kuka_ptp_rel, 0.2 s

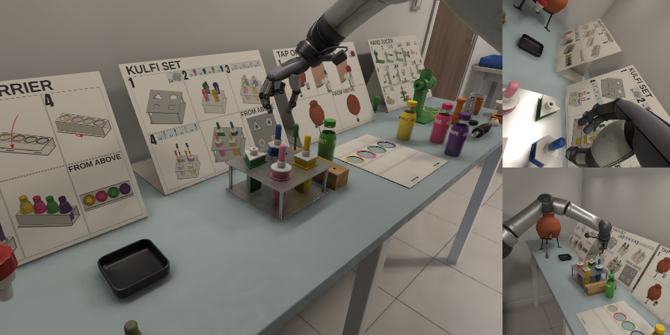R joints 130 10 -55 79 -99 70 81, 523 -415 181, 3 6 -100, 94 34 5, 29, tips 12 18 104, 20 61 105, 5 59 105, -9 35 51. Torso joints 696. Base. Camera 382 286 399, 25 -85 -46, -96 -29 2

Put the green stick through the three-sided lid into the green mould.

PTP_REL {A1 0.36, A2 -0.21, A3 -3.01, A4 0.10, A5 0.39, A6 -2.14, A7 5.66}
GRIP(30.7)
SET_thumb({thumb_x 0.9, thumb_y 0.4, thumb_z 0.0})
SET_index({index_x -1.0, index_y -0.4, index_z 0.2})
SET_middle({middle_x 0.0, middle_y 0.3, middle_z 0.9})
SET_ring({ring_x 0.0, ring_y -0.4, ring_z 1.5})
